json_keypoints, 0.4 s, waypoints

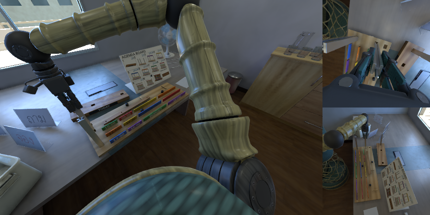R 633 57 219, 0 0 -100, 99 13 0, 19. Camera 117 -49 545, 58 -43 -69, -59 -81 0
{"arm": {"points": [633.1, 56.9, 339.3, 614.1, 54.5, 219.2, 652.9, 59.4, 219.4]}}

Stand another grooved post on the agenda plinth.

{"arm": {"points": [693.4, 45.9, 385.6, 683.7, 45.0, 265.6, 703.9, 47.0, 265.7]}}
